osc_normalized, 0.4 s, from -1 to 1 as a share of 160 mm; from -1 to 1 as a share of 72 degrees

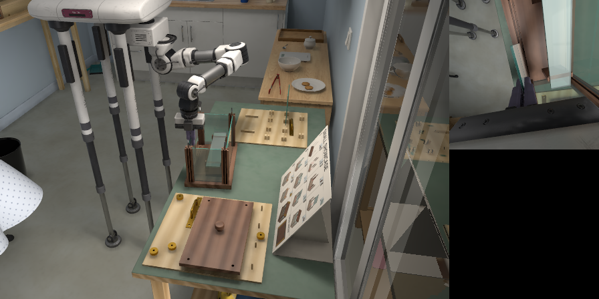R 468 -383 160, 0 0 -100, 99 10 0, 4. Base. Camera 873 -1618 965, -18 82 -55, 98 20 -1

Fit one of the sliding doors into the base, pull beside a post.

[-0.001, 0.002, -0.003, -0.002, -0.002, 0.001, 0.66, 0.000, 0.000, 0.000]
